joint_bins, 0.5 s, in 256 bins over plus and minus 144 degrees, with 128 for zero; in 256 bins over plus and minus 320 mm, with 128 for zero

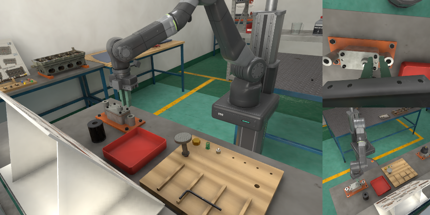R joints 24 45 64 0 70 147, 578 -301 91, 1 0 -100, -15 99 -1, 15. Torso joints 441. Base. Camera 1056 330 465, -65 -60 -46, -65 76 -7

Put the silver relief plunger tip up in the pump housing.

122 121 139 125 114 110 66 128 128 128 128
